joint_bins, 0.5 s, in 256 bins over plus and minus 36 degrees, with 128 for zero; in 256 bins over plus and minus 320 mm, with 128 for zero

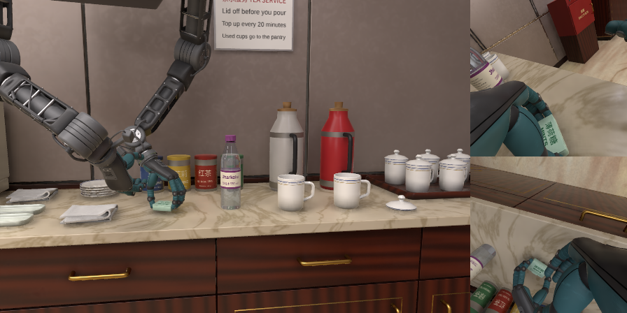R joints -3 8 -42 73 56 -85 63, 130 57 153, -80 59 0, 0 0 -100, 48, tips 14 15 124, 21 78 125, 4 78 125, -13 78 122. L joints -39 8 -45 71 -75 -66 149, 18 134 27, 14 -4 -99, -60 -80 -5, 55, tips 14 -11 124, 21 -81 125, 4 -81 125, -13 -81 121. Torso joints 743. Base. Camera 1098 -53 317, -93 35 -14, 36 93 0

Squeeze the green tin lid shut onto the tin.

128 128 128 128 128 128 128 126 128 128 128 128 128 128 128 128 128 128 128 128 132 126 128 120 127 130 132 106 129 128 128 128 128 128 128 128 128 128 128 128 128 128 128 128
